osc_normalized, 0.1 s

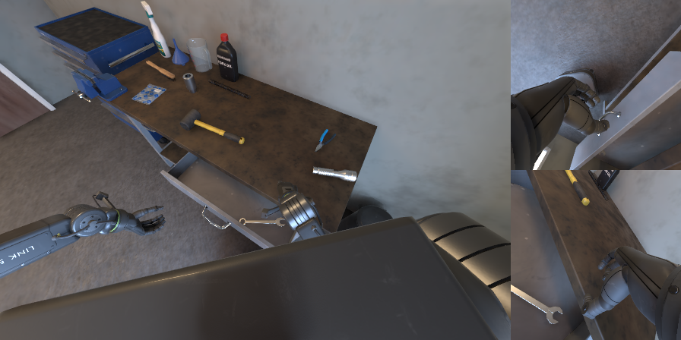R 319 -148 919, 2 -1 -100, 98 -21 2, 34, tips 13 8 95, 12 72 95, 6 37 62, -8 35 54, -18 33 49. L 356 278 908, 41 -78 -48, 35 -35 87, 34, tips 13 -16 104, 17 -62 105, 4 -63 105, -11 -63 102, -23 -65 92. Camera 117 -12 1499, 50 -11 -86, -21 -98 0

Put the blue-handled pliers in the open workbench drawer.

[0.096, -0.111, 0.032, -0.008, -0.003, 0.092, 0.11, 0.000, 0.000, 0.000, 0.000, 0.000, 0.000, 0.000, 0.000, 0.000, 0.000, -0.007, 0.004, 0.000, 0.000, 0.000, 0.000, 0.000, 0.000, 0.000, 0.000, 0.000, 0.14, 0.000, 0.000, 0.000, 0.000, 0.000, 0.000, 0.000, 0.000, 0.000, 0.000, 0.000, 0.000, 0.000, 0.000, 0.000]
